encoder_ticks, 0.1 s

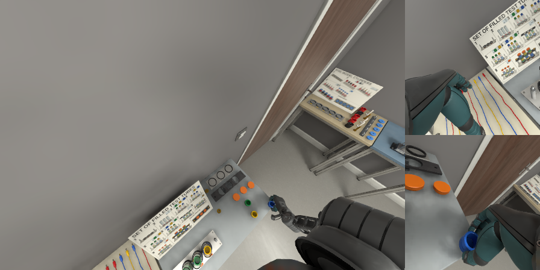R joints -44 36 -22 68 -65 -32 152, 29 -497 23, 0 0 -100, 64 -76 -1, 39, tips 15 20 124, 23 74 126, 6 74 125, -10 40 66. L joints -14 88 -87 124 -62 -56 134, 82 367 243, 0 0 -100, -100 2 0, 96, tips 15 12 123, 21 -106 124, 4 -106 125, -13 -107 122. Torso joints 704. Base. Camera 217 -43 1057, 45 -34 -83, -60 -80 0
1551,2456,1802,2825,1309,1684,3773,39,15,20,124,23,74,126,6,74,125,-10,40,66,1894,3044,1061,3463,1347,1407,3572,96,15,12,123,21,-106,124,4,-106,125,-13,-107,122,704,0,0,2048

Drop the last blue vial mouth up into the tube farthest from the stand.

1552,2454,1801,2827,1315,1680,3763,31,15,24,124,23,69,126,6,70,125,-10,40,66,1894,3044,1061,3462,1346,1408,3572,96,15,12,123,21,-106,124,4,-106,125,-13,-107,122,704,0,0,2048
